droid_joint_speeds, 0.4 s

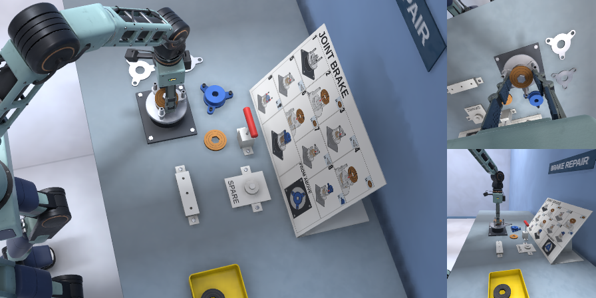R joints -9 31 15 104 -11 46 31, 488 174 922, 1 1 -100, 3 100 1, 57. Torso joints 353. Base. Camera 278 -641 2384, 19 39 -90, 96 -25 9

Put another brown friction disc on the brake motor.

[-0.01, 0.02, -0.01, 0.00, -0.01, -0.01, 0.01, 0.67, 0.000, 0.000, 0.000, 0.000]
